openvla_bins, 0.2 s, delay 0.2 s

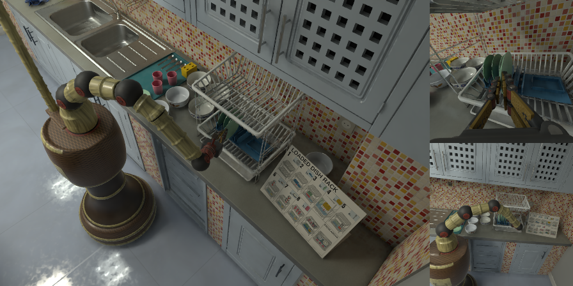R 42 -50 1621, 38 -48 79, 90 41 -18, 4. Base. Camera 1424, 0 -61 -79

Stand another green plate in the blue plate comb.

140 125 140 128 128 128 0 128 128 128
